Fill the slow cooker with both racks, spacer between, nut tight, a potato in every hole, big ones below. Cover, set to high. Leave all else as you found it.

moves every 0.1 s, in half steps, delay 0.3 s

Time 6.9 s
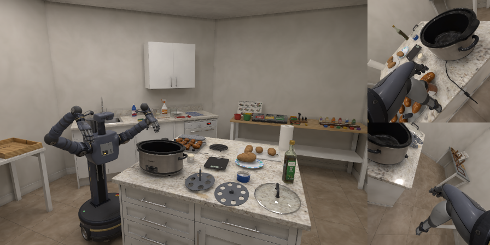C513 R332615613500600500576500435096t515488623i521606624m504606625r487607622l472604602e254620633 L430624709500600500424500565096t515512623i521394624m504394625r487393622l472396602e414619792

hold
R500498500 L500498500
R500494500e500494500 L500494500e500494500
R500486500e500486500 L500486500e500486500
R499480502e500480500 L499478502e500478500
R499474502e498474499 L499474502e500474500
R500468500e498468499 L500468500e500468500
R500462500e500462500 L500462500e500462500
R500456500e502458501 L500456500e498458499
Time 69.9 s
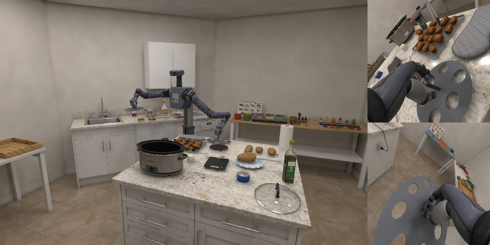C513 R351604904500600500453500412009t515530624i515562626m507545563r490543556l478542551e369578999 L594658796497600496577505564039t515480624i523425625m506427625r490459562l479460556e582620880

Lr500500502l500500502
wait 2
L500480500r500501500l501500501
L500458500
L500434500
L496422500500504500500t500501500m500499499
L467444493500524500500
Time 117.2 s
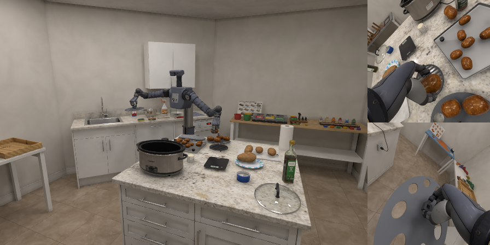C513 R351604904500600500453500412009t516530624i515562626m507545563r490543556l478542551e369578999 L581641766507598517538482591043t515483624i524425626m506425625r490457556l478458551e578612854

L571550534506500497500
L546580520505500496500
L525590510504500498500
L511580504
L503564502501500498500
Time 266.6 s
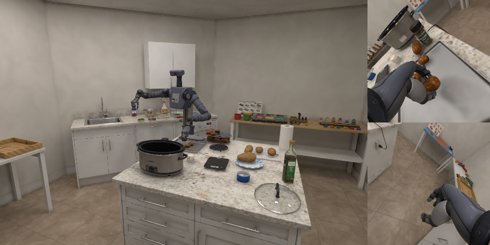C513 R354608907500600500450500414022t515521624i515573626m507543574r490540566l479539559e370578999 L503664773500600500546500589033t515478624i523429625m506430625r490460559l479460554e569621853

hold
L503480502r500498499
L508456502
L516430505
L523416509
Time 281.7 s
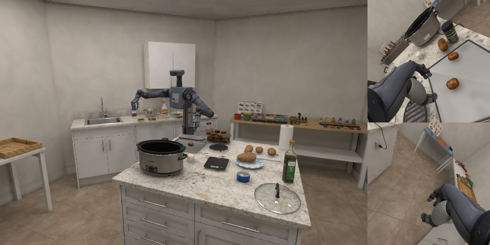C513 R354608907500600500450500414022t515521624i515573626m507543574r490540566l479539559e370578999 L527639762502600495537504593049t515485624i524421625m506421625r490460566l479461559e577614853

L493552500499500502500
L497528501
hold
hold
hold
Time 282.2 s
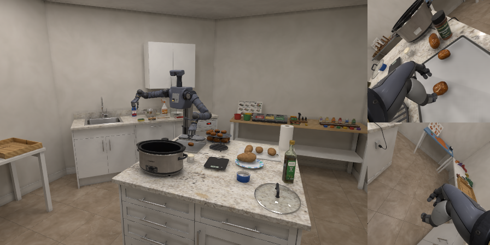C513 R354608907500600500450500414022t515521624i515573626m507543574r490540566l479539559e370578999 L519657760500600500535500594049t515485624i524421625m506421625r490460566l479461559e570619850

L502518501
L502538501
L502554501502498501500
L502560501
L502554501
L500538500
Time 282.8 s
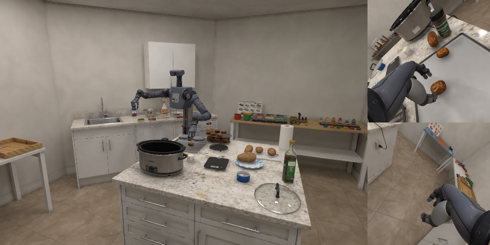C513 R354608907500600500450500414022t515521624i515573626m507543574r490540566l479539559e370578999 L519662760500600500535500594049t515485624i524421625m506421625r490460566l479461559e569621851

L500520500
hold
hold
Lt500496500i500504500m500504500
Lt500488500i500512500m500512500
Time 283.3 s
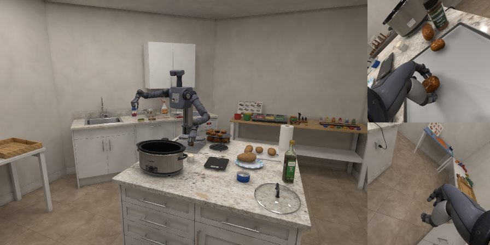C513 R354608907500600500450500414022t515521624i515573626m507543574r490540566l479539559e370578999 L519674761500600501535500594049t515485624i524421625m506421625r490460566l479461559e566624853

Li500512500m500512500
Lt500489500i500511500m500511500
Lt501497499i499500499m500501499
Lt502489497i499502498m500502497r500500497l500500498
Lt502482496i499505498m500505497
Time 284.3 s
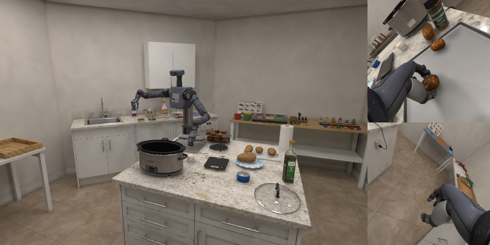C513 R354608907500600500450500414022t515521624i515573626m507543574r490540566l479539559e370578999 L520674760500600500534500594033t515477624i524428625m506428625r490460563l479460557e566624853

L499454502t501483496l500500498
L500460500
L500472500r500499498l500499498
L500486500
hold
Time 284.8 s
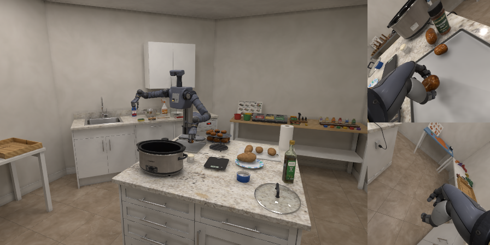C513 R354608907500600500450500414022t515521624i515573626m507543574r490540566l479539559e370578999 L519665760500600500534500594033t515478624i524430625m507429625r490460559l479460554e568622852

Lt501483496r499499498l500499499
hold
L502496501
L503478502r500498499
L507456504500502500500
L515430506
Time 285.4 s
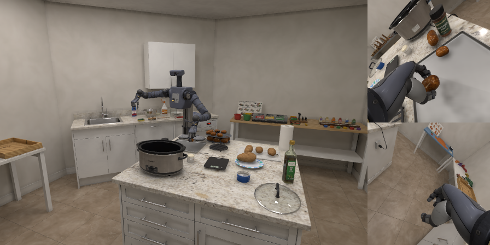C513 R354608907500600500450500414022t515521624i515573626m507543574r490540566l479539559e370578999 L520662760500600500534500594033t515478624i524430625m507429625r490458556l478458551e569621852

L526412508500502500500
L543412513500504500500
L561422519
L580446525501504498500
L594470529
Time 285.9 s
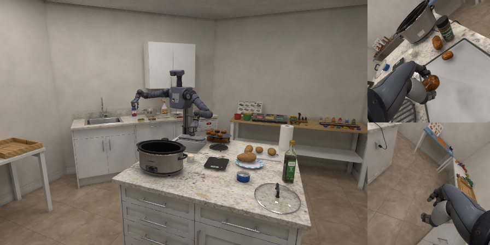C513 R354608907500600500450500414022t515521624i515573626m507543574r490540566l479539559e370578999 L524646762500600500536500593033t515478624i524430625m507429625r490457556l478458551e573616851

L602488531500504500500
L604496532500504500500
L604500532
L602500531501504498500
L602502531
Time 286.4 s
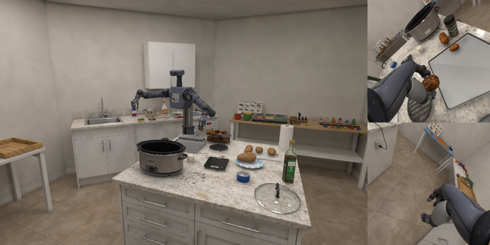C513 R354608907500600500450500414022t515521624i515573626m507543574r490540566l479539559e370578999 L548635769500600499539501592033t515478624i524430625m507429625r490457556l478458551e582614860

L604500532500504500500
L604500532
L602500531501502498500
L602500531501504498500
L602500531
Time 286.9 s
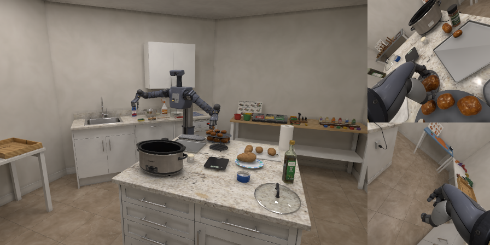C513 R354608907500600500450500414022t515521624i515573626m507543574r490540566l479539559e370578999 L576635778500600499542501591033t515478624i524430625m507429625r490457556l478458551e587615872

L602500531500504500500
L600504530
L589524526501504498500
L572548523501504498500
L545564514
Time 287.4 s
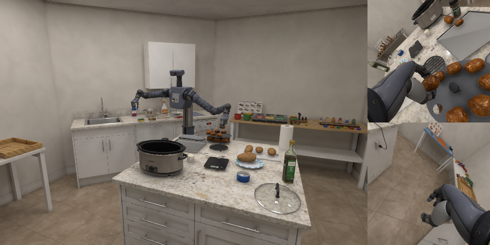C513 R354608907500600500450500414022t515521624i515573626m507543574r490540566l479539559e370578999 L604636786500600499545501589033t515478624i524430625m507429625r490457556l478458551e591611877

L520566505
L506556501
L500540500t501487497i499506499m499506498
L497520501t500496500i500502500m500502500
L499506502t500501500i500499500m500499500
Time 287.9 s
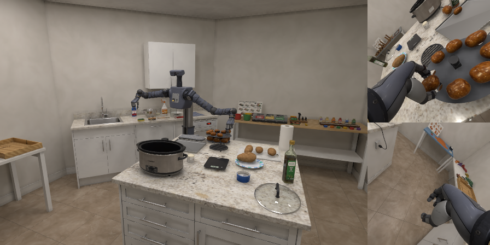C513 R354608907500600500450500414022t515521624i515573626m507543574r490540566l479539559e370578999 L618650790500600500547500588033t515478624i524430625m507429625r490457556l478458551e591611876

L500500500500502500500t500502500i500498500m500498500
Lt500503500i500497500m500497500
Lt500504500i500496500m500496500
Lt500504500i500495500m500496500r500502504l501502502
Ll500501503
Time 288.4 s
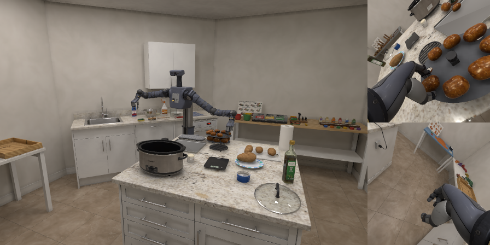C513 R354608907500600500450500414022t515521624i515573626m507543574r490540566l479539559e370578999 L618654791500600500548500588038t514480624i524428625m506427625r490457556l478458551e590612876

Lr500502507l501502506
Lm500499500r500500504
L500496500t501500500r500500502l500500503
L500480500r500500502l500500502
L496458500r500500502l500500502
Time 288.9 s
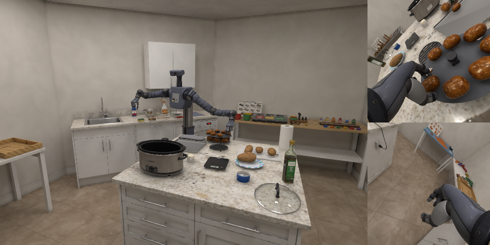C513 R354608907500600500450500414022t515521624i515573626m507543574r490540566l479539559e370578999 L618654790500600500548500588047t514484624i524422625m506423625r490459561l479460556e590612876

L484436495500502500500
L471422490500506500500r500500502
L446434478500506500500
L423460469500506500500r500501501
L411482462500506500500r500501501
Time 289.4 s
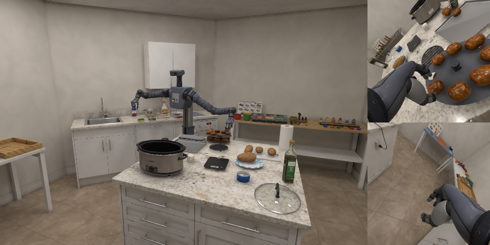C513 R354608907500600500450500414022t515521624i515573626m507543574r490540566l479539559e370578999 L616643790500600499549500587047t515484624i524422625m506422625r490459564l479460559e592610876

L405494461e491506483
L403500460502504501500
L404500463499506502500
L404500463499504502500
L405500461499504502500
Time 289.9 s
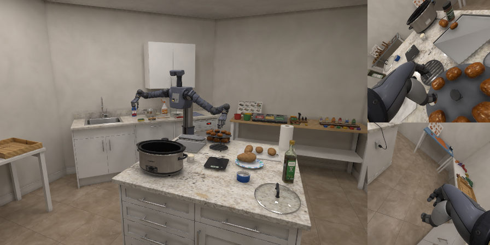C513 R354608906500600500450500414022t515521624i515573626m507543574r490540566l479539559e370578999 L593635781501600500553500585047t515484624i524422625m506422625r490460566l479460559e591610873

L405500461500504500500
L405500461500504500500t500501500i500499500m500499500
L404498463499504502500
L404498463499504502500
L404500463499504502500e486482453
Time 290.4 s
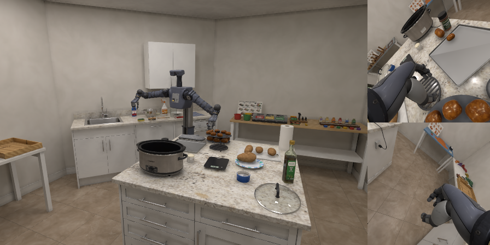C513 R354608907500600500450500414022t515521624i515573626m507543574r490540566l479539559e370578999 L567636770501600500556499583047t515484624i524422625m506422625r490460566l479460559e587611865

L405500461499504502500
L405500461499504502500
L405498461499504502500
L404500463500504500500
L404500463500504500500
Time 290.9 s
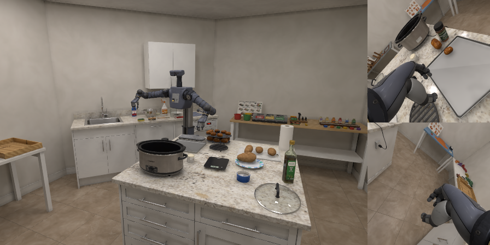C513 R354608907500600500450500414022t515521624i515573626m507543574r490540566l479539559e370578999 L540636760500600500560500580049t515485624i524422625m506421626r490460566l479460559e582607852

L405498461497504501500
L405500461496504502500
L403504460499504502500
L402510462499506502500
L410530464499506502500
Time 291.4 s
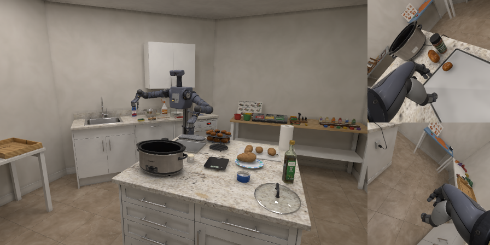C513 R354608907500600500450500414022t515521624i515573626m507543574r490540566l479539559e370578999 L514635749501600500563499578049t515485624i524422625m506421626r490460566l479460559e572600836

L424554472499506502500t500501500i500499500m500499500
L447574481
L469582489498504499500
L484570495
L492548498
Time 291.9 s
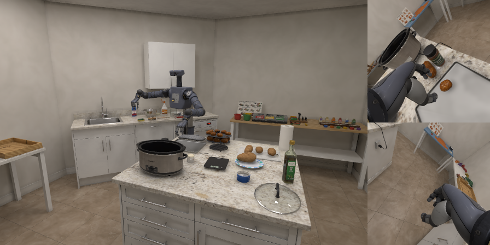C513 R354608907500600500450500414022t515521624i515573626m507543574r490540566l479539559e370578999 L492644740500600500566500575049t515485624i524421625m506421626r490460566l479460559e549604825

L498524499499500502500
L499508502
hold
hold
L500518500500496500500
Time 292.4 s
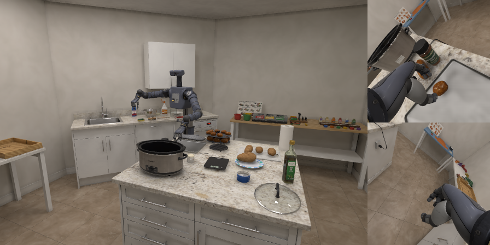C513 R354608907500600500450500414022t515521624i515573626m507543574r490540566l479539559e370578999 L488657739500600500567500574050t515486624i524421625m506420626r490460566l479460559e541609826

L500538500500492500500
L502556501500490500500
L502562501500492500500
L499554502500496500500
L500540500500498500500
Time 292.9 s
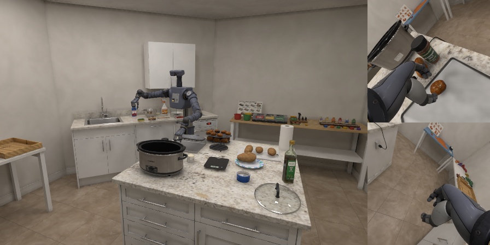C513 R354608907500600500450500414022t515521624i515573626m507543574r490540566l479539559e370578999 L488663739500600500564500576050t515486624i524421625m506420626r490460566l479460559e541611827

L500520500
L500506500
hold
Lt500495500i500504500m500505500
Lt500488500i500512500m500512500
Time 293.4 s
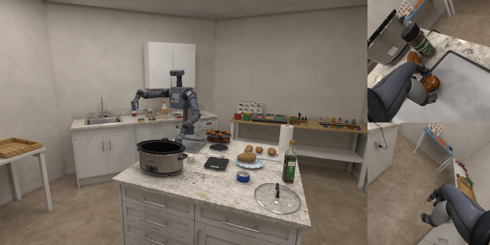C513 R354608907500600500450500414022t515521624i515573626m507543574r490540566l479539559e370578999 L488674739500600500562500578050t515486624i524421625m506420626r490460566l479460559e537614828

Lt500488500i500512500m500512500
Lt500489500i500511500
Lt500498499i499502499m500501499
Lt501491498i499504499m500503498r500500498l500500499
Lt502484496i498506498m500507497r500500497l500500497
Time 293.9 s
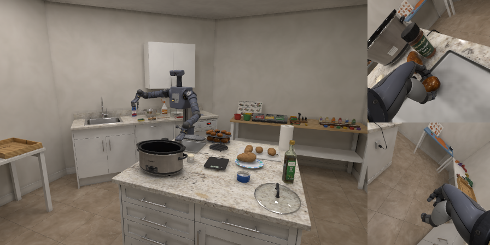C513 R354608907500600500450500414022t515521624i515573626m507543574r490540566l479539559e370578999 L488674739500600500562500578035t515479625i524429626m506429626r490460566l479460559e537614828

Lt502482496i499508498l501500497
L500496500t502482496i499510498m499509498r500500497
L500486500r500500497l501499498
L500474500l500500498
L500462500r500500497l500500498
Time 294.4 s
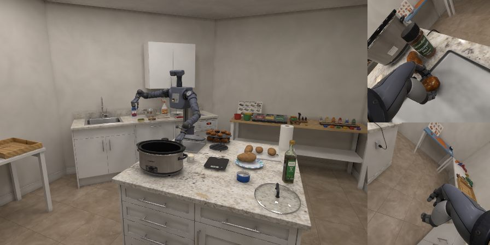C513 R354608907500600500450500414022t515521624i515573626m507543574r490540566l479539559e370578999 L489674739500600500562500578033t515478624i524429625m507430625r490460563l479460557e537614828

L502454501m500508497r500500497l500500498
L502460501
L499472502r500499498l500499498
L500484500
hold
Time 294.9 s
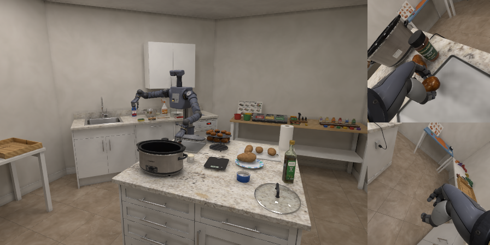C513 R354608907500600500450500414022t515521624i515573626m507543574r490540566l479539559e370578999 L489665739500600500562500579033t515478624i524430626m506430625r490460559l479460553e540612828

Lr499499499l500499499
hold
L499496502
L503480502r500499499
L508458502501498498500
L516430505504498498500
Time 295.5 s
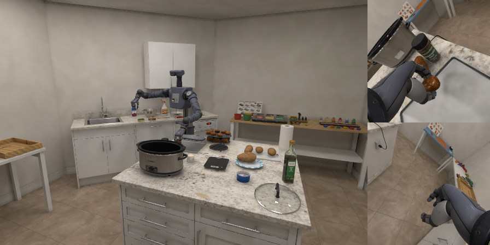C513 R354608907500600500450500414022t515521624i515573626m507543574r490540566l479539559e370578999 L489662739500600500562500578033t515478624i524430626m506430625r490459557l478458551e541611827

L526410508504498498500
L543410513504498498500
L564422521506496497500
L584446526506496497500
L597470528506496497500
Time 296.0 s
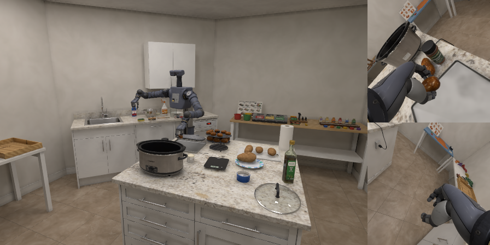C513 R354608907500600500450500414022t515521624i515573626m507543574r490540566l479539559e370578999 L493646740502600502561498579033t515478624i524430626m506430625r490458556l478458551e546607826

L602488531506498497500
L604498532505498499500
L604500532504498498500
L601498533505498496500
L601498533506496497500
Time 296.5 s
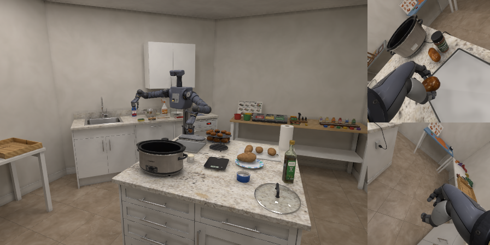C513 R354608907500600500450500414022t515521624i515573626m507543574r490540566l479539559e370578999 L517636748504600507558492581033t515478624i524430626m506430625r490458556l478458551e566599831

L604502532506496497500
L605502533505498496500
L605502533505498496500
L605502533506496497500
L605502533506496497500
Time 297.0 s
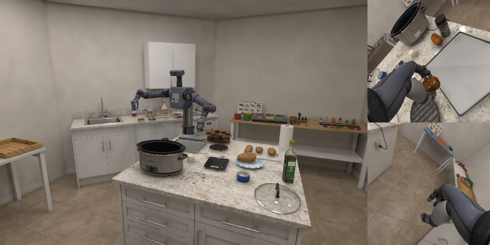C513 R354608907500600500450500414022t515521624i515573626m507543574r490540566l479539559e370578999 L545635757506599511556488582033t515478624i524430626m506430625r490458556l478458551e581597843

L604502532505496496500
L604504532506496494500
L605504533
L605502533506498497500
L605502533506496497500
